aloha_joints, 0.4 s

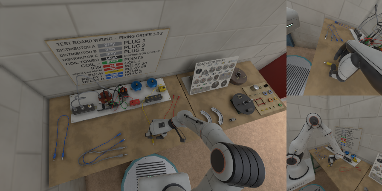R joints 14 28 124 -116 -68 73, 409 46 35, -26 7 -96, 15 99 3, 7, tips 24 46 154, 25 88 156, 9 62 105, -14 57 94, -30 55 84. Torso joints 539. Base. Camera 300 244 989, 42 -14 -89, -9 -99 11
[0.249, 0.496, 2.159, -2.030, -1.179, 1.267, 0.05, 0.024, 0.046, 0.154, 0.025, 0.088, 0.156, 0.009, 0.062, 0.105, -0.014, 0.057, 0.094, -0.030, 0.055, 0.084, 0.539, 0.000, 0.000, 0.000]

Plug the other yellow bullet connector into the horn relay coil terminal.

[0.247, 0.581, 2.133, -2.041, -1.194, 1.277, 0.05, 0.024, 0.046, 0.154, 0.025, 0.088, 0.156, 0.009, 0.062, 0.105, -0.014, 0.057, 0.094, -0.030, 0.055, 0.084, 0.539, 0.000, 0.000, 0.000]
